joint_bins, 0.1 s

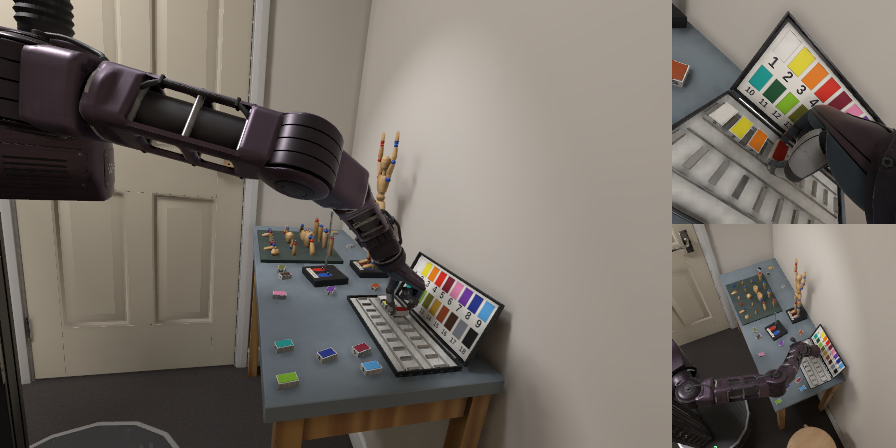R joints 84 34 -116 67 56 -42 74, 646 -227 34, 0 0 -100, 97 -26 0, 15, tips 13 20 104, 12 57 105, 6 38 53, -8 35 47, -18 35 43. Torso joints 586. Base. Camera 177 -667 345, 52 83 -22, 86 -50 12

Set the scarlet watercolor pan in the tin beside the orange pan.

128 128 128 129 127 128 129 0 128 128 128 128 128 128 128 128 128 128 128 128 128 128 128 128 128 128 128
